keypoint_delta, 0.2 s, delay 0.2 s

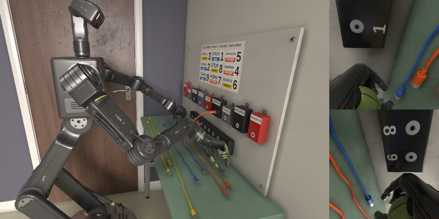R 263 454 688, 23 70 -68, 97 -9 23, 14, tips 15 26 124, 15 67 126, 6 44 74, -10 40 66, -22 39 60. L 122 453 1289, -11 70 70, -97 9 -25, 11, tips 15 -28 124, 16 -65 125, 6 -43 74, -10 -40 66, -21 -39 59. Base. Camera 497, 1 29 96, 100 -2 0

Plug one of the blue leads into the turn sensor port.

R501502501504499500495499499t500501500i500498499m500500500r499500500l500500500 L502501499504500502495500499t500500500i501500500m500500499r500500500l500500499 B500500500
